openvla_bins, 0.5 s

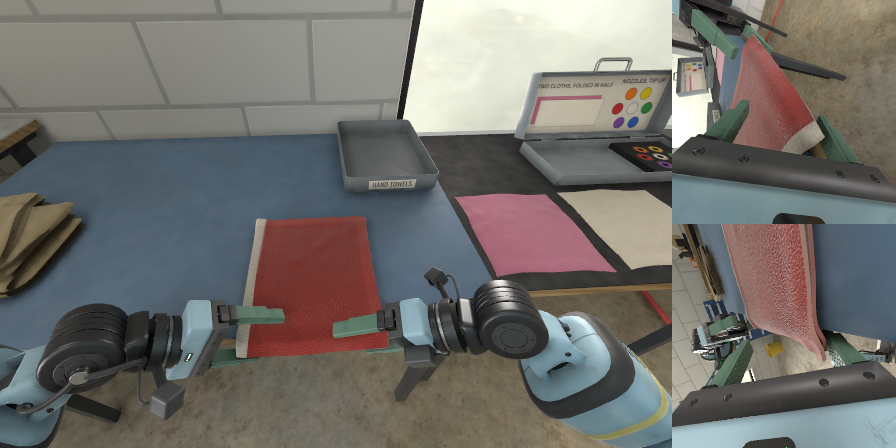R 35 180 426, -84 31 44, 54 54 65, 90. L -116 177 430, 78 20 60, -50 77 40, 90. Base. Head -4 45. Camera 1244, 0 -71 -71

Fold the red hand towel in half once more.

134 126 124 128 128 128 114 123 128 120 128 128 127 116 128 128 128 128 128
